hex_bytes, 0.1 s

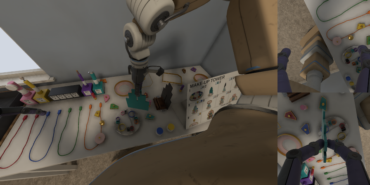R 3 339 275, 0 100 0, -21 0 -98, 0, tips 0 -5 145, 0 10 146. L -340 289 69, 0 100 0, 20 0 98, 126, tips 0 75 146, 0 -74 147. Base. Head -29 52. Camera 610, 0 79 62, 100 0 0

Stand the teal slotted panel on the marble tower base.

72989683E8027FF6A2FFF800800800800800800800800800800800800000800800800800800800800800800800800
